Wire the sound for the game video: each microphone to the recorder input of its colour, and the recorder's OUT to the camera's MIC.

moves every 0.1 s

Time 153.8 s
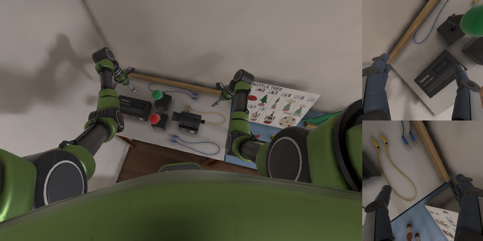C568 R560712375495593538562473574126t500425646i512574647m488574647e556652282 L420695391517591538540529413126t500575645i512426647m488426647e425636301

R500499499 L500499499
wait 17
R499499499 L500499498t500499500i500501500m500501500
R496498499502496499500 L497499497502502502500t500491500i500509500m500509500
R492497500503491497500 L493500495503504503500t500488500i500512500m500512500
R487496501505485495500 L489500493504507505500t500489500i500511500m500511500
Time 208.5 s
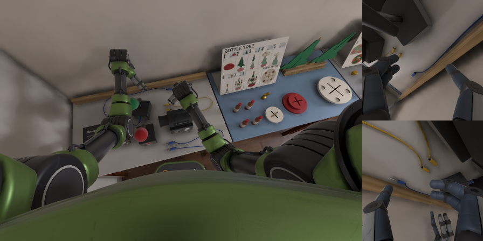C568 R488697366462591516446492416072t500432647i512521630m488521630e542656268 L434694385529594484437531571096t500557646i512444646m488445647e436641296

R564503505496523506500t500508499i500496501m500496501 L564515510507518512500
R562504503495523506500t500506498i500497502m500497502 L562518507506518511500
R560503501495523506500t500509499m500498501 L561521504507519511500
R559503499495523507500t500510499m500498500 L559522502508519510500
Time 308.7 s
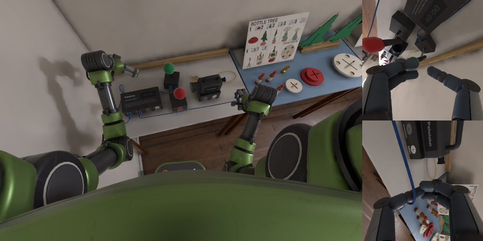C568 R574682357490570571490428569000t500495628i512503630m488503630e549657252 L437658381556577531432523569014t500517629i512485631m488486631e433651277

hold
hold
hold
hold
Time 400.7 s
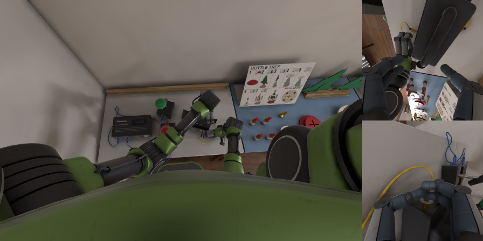C568 R535739315422562493438422496000t500492627i512509631m488509631e546656242 L537700338521596483499518598081t500549644i512451646m488451646e465650269

R507492491497496493500t500492502 L491485500505501495500t500514502i500487501
R507493494495493488500 L487490501509502492500
R509492498495492484500 L482494502512504491500
R514490500496492481500 L479496503514506492500t500501500
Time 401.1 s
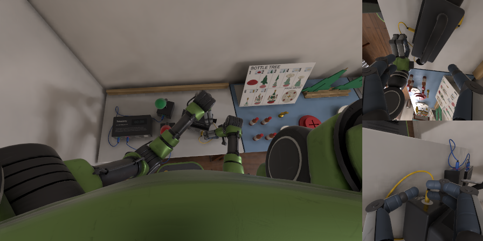C568 R537737313430570485430429495013t500484629i512515631m488515631e546656241 L534696339528596490502510599107t500563646i512438647m488439646e459653265

R525484505496494484500 L473497505514509494500
R535479509495496490500 L470497508513511497500
R538477509496500501500 L471498509508512500500
R534478505499503511500 L476500508502511501500
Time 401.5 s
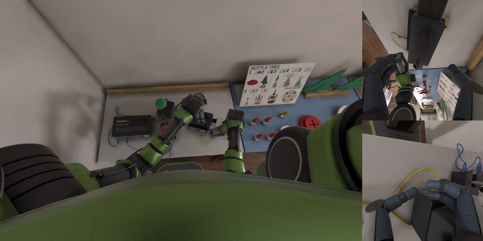C568 R548731316440577479422438494013t500484629i512515631m488515631e547657245 L526695342532595500513496599108t500563646i512438647m488438646e451655259

R528481499503506516500 L481501506498510502500
R522483494507508517500 L485500504497508501500
R516486492508508514500 L489499502497506501500
R510489492507507510500 L491499500497505501500
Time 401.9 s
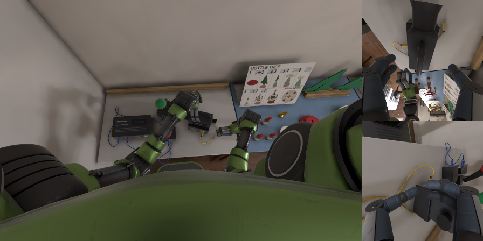C568 R555725315426566487434425496013t500484629i512515631m488515631e545657246 L520696343530595494523498597108t500563646i512438647m488438646e450655259

R505493495505504506500
L496500500
hold
hold
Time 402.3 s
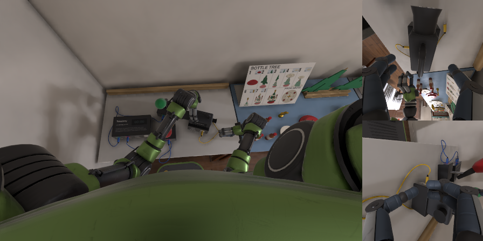C568 R557724314422562493438422496013t500484629i512515631m488515631e544657246 L519696344529595492526500597108t500563646i512438647m488438646e450655260

hold
hold
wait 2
R499499498
R499499497 L499499498
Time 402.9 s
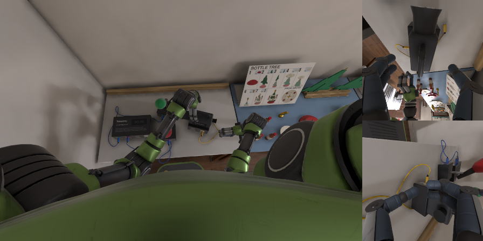C568 R557723314422562493438422495013t500484629i512515631m488515631e544657246 L519696344529595492526500597108t500563646i512438647m488438646e450655260

hold
hold
hold
hold
L501505499
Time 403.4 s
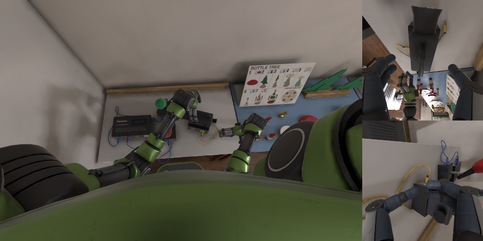C568 R557723314422562493438422495013t500484629i512515631m488515631e544656245 L519696343529595492526500597108t500563646i512438647m488438646e450655260

L502510499
L504514498
L505515498
L505515498
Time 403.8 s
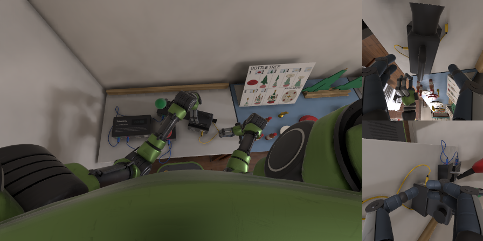C568 R557723314422562493438422495013t500484629i512515631m488515631e544656245 L520700343529595492526501597108t500563646i512438647m488438646e450655260

L505515498
L504515498
L504515498
L504515498
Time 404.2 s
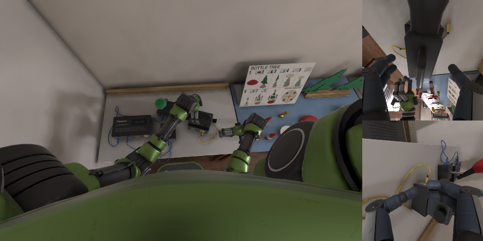C568 R557723314422562493438422495013t500484629i512515631m488515631e544656245 L522706343529595492526501597108t500563646i512438647m488438646e451655260

L504514498
L504514498
L504514498
L503514498
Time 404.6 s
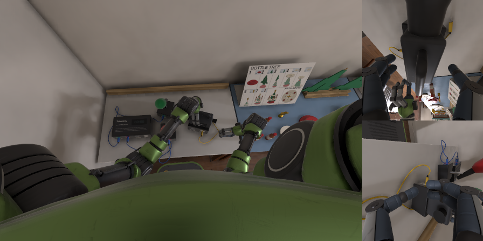C568 R557723314422562493438422495013t500484629i512515631m488515631e544656245 L524711342529595492526501597108t500563646i512438647m488438646e451655260

L503514498
L503514497
L504514497
hold
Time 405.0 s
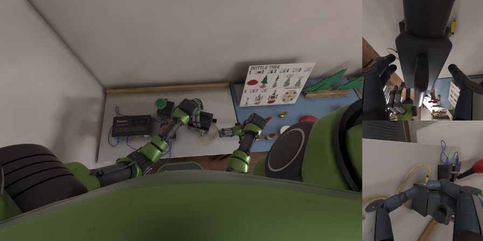C568 R557723314422562493438422495013t500484629i512515631m488515631e544656245 L525715342529595492526501597108t500563646i512438647m488438646e452655261

L501505499
hold
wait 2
Lt500497500i500504500m500505500
Lt500496500i500505500
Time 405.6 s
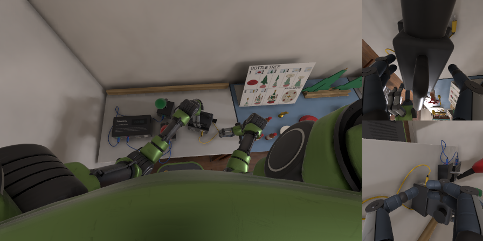C568 R557723314422562493438422495013t500484629i512515631m488515631e544656245 L525716342529595492526500597108t500563646i512438647m488439646e452655261

Li500505500m500506500
Lt500496499i500505500m500506500
Lt500496499i500505500m500506500
Lt500496500i500505500m500506500
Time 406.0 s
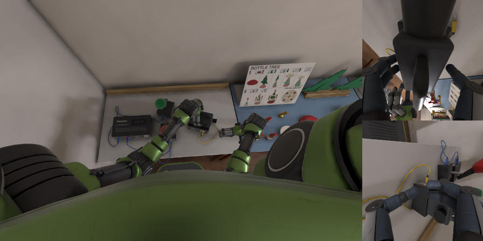C568 R557723314422562493438422495013t500484629i512515631m488515631e544656245 L525716342529595492526500597094t500557645i512445646m488447646e452655261

Lt500494500i500505500m500506500
Lt500494500i500505500m500506500
Lt500495500i500505500m500506500
Lt500494500i500505500m500506498
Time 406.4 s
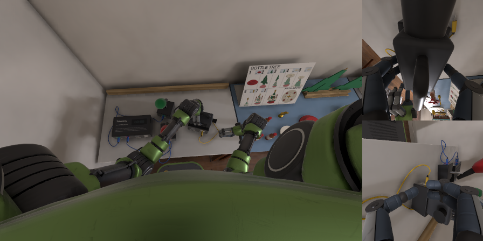C568 R557723314422562493438422495013t500484629i512515631m488515631e544656245 L525716342529595492526500597083t500551645i512450646m488452646e452655261

Lt500494500i500505499m500500501
Lt500495499i500505498m500500501
Lt500495496i500500501m500500501
Lt500494493i500500501
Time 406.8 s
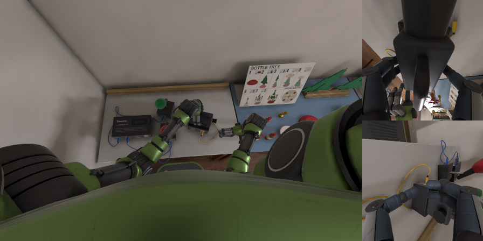C568 R557723314422562493438422495013t500484629i512515631m488515631e544656245 L525716342529595492526500597074t500544644i512453646m488453647e452655261

Lt500495493
Lt500495502i500510500m500506500
Lt500482502i500522498m500518499
Lt500469496i500532495m500529496
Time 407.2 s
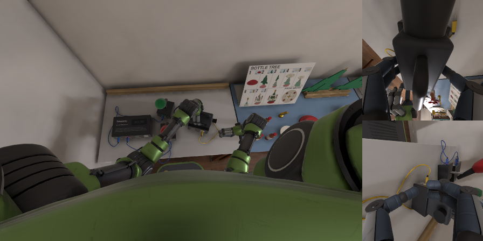C568 R557723314422562493438422495013t500484629i512515631m488515631e544656245 L525716342529595492526500597070t500541642i512454647m488454647e452655261

Lt500465491i500535494m500532495
L500498499t500465489i500535492m500532494
L500496499t500466489
L500493499
